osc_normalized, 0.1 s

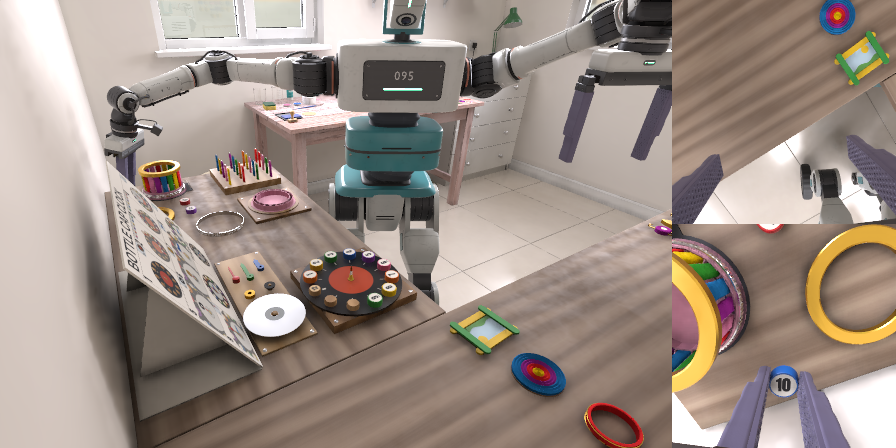R 116 -787 67, 0 -21 -98, 100 -4 1, 29. L 520 301 316, 0 0 -100, 9 -100 0, 128. Base. Camera 1171 -182 537, -87 1 -49, 1 100 1

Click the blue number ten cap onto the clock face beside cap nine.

[0.103, 0.140, 0.019, -0.005, 0.000, -0.152, 0.72, 0.000, 0.000, 0.000, 0.000, 0.000, 0.000, -1.00, 0.000, 0.000, 0.000]
